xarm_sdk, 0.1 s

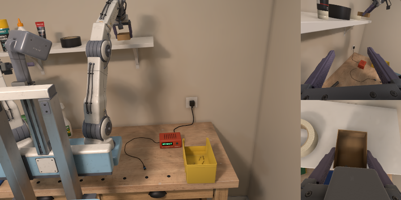R 749 -286 703, 63 0 -78, 0 -100 0, 70. L 622 213 604, 43 -90 -7, -87 -43 25, 80. Camera -597 -457 894, 91 3 -41, 1 -100 -7
right.set_servo_cartesian([748.8, -286.0, 702.6, 179.7, -38.9, 0.2])
right.set_gripper_position(739)
left.set_servo_cartesian([622.2, 213.5, 604.3, 105.9, -75.2, 9.9])
left.set_gripper_position(850)

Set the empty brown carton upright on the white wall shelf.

right.set_servo_cartesian([766.3, -286.3, 684.4, 179.8, -39.0, 0.2])
right.set_gripper_position(727)
left.set_servo_cartesian([621.9, 213.5, 604.5, 105.9, -75.2, 9.9])
